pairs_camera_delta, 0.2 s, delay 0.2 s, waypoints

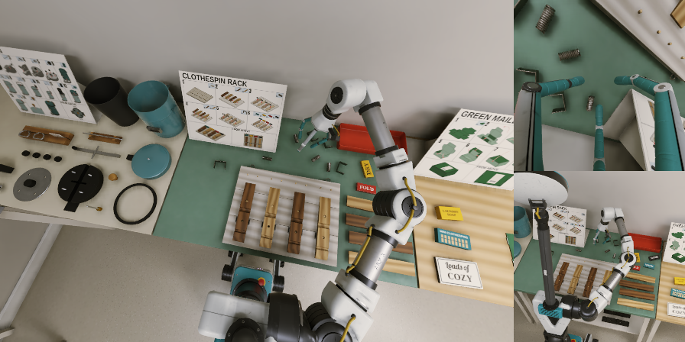R 204 -116 831, -21 39 90, -97 -22 -13, 61, tips 0 -37 199, 32 19 199, -32 18 199. Base. Camera 1633, -1 -36 -93

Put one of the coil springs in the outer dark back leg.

position x=-30 y=-54 z=+26 rotation rx=-7.9 ry=+12.0 rz=+32.9 grip=+1 thumb thumb_x=+0 thumb_y=-1 thumb_z=+0 index index_x=+0 index_y=+0 index_z=+0 middle middle_x=+0 middle_y=+0 middle_z=+0 | base forward=+0 left=+0 turn_left=+0.0
